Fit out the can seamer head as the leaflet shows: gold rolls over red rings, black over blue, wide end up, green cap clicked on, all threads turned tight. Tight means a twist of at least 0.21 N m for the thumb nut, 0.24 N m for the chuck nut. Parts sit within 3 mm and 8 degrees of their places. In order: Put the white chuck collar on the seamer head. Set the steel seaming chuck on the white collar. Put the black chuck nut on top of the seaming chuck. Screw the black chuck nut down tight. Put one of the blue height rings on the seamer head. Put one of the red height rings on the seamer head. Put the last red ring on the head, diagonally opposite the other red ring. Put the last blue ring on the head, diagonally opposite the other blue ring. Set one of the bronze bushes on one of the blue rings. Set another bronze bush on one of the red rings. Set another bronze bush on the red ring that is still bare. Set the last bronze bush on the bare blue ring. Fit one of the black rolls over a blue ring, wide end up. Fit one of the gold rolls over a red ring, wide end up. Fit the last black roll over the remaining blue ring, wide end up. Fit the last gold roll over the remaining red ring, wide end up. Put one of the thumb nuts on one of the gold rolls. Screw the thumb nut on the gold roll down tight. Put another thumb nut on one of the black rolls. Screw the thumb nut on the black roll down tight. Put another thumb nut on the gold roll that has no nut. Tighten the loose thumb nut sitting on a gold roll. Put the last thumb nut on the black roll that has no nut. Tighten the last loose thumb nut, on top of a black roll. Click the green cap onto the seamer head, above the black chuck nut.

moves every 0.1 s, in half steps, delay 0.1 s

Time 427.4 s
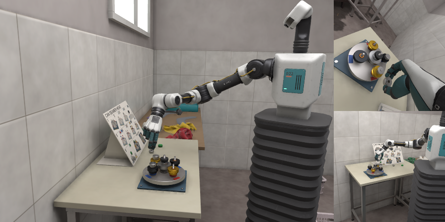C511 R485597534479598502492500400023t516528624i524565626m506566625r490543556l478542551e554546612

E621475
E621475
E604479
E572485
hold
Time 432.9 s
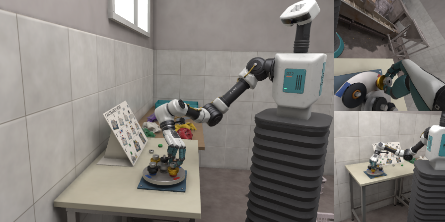C511 R510605501482598490554501416022t514528624i524565626m506567626r490543556l478542551e560567574

R504500495500610500500t501509498m500492497
R502500494500608500500
R502500494499606502500
R500500496501606503500
R499500497502608501500
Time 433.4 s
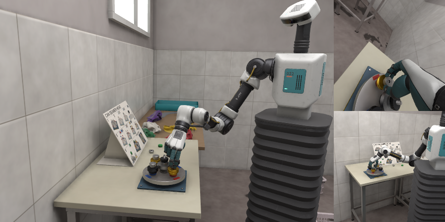C511 R510605501481598507465500406023t514528624i524565626m506567625r490543556l478542551e576579577

R499500497502612501500
R496500499502618501500
R496500500502622501500
R497500501504622501500
R497500503504620501500
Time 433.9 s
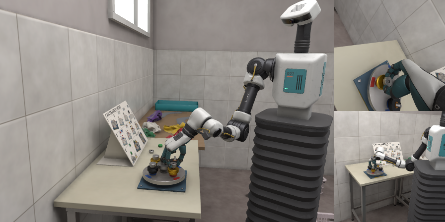C511 R509605500497598519402501479023t515528624i524565626m506567625r490543556l478542551e590582552

R497500503504620501500
R496500505502620501500
R500498506502604501500t501508498i499497499m500496499
R504492506497532501500t501502500i500499500m500499500
R507488505494458504500t501499500i500502500m500502500
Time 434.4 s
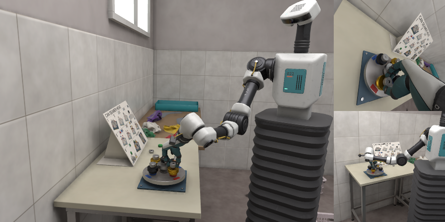C511 R509605500514598515425500566023t514527624i524564625m506566625r490543556l478542551e581567531

R510486506489412506500t500497500i500504500m500504500
R510484506487394506500t499496500i500507500m500506500r500500501
R507486505486384503500t499496500i500507500m500504500r500499502l500499501
R504490501485380500500t500498500i499505500r500498506l501498505
R502494501484384498500i499501500r500499504l500498504
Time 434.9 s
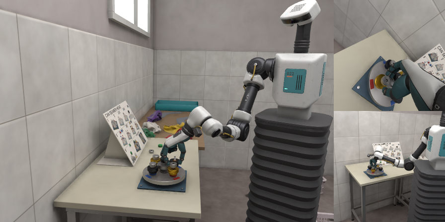C511 R510603501501599511400501491035t515522625i524572626m506572625r490542557l478541552e588580548

R502494501484394496500l501498504
R502494501487400495500r500498503l501498503
R503494499491396494500r500498504l501499503
R503492497497392497500
R503492499498390499500r500500502
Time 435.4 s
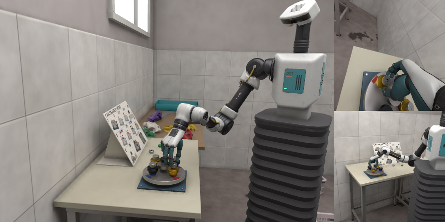C511 R509604501500600502448501415035t515522624i523572626m506572625r490539564l479538558e576579575

R501494498496392499500t500503500i500497500m500498500r500501502l500501502
R501496498496392499500t500505500i500494500m500495500
R501498498498390499500t500505500
R501502498498392499500t500505500i500494500m500501500
R502506501499396497500t500504500i500499500m500502500
